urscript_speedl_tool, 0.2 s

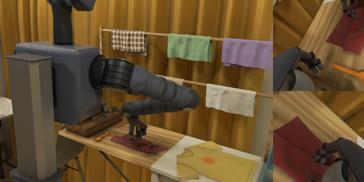R 15 642 1284, -4 100 -6, 53 7 85, 36, tips 15 22 124, 24 73 125, 7 73 125, -10 41 66, -21 39 60. L -195 578 1425, 0 100 0, -95 0 -31, 36, tips 15 -21 124, 24 -72 125, 7 -72 125, -10 -41 66, -22 -39 60. Base. Camera 680, 1 28 96, 100 -4 0

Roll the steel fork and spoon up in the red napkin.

speedl(in_tool([-0.005, -0.007, -0.053, -0.10, -0.01, 0.00]), a=5) # right
rq_move(159) # right
set_thumb([0.000, 0.000, 0.000]) # right
set_index([0.000, 0.000, 0.000]) # right
set_middle([0.000, 0.000, 0.000]) # right
set_ring([0.000, 0.000, 0.000]) # right
set_little([0.000, 0.000, 0.000]) # right
speedl(in_tool([0.028, -0.013, 0.000, 0.00, 0.00, -0.16]), a=5) # left
rq_move(160) # left
set_thumb([0.000, 0.000, 0.000]) # left
set_index([0.000, 0.000, 0.000]) # left
set_middle([0.000, 0.000, 0.000]) # left
set_ring([0.000, 0.000, 0.000]) # left
set_little([0.000, 0.000, 0.000]) # left
set_base([0.000, 0.000, 0.00])
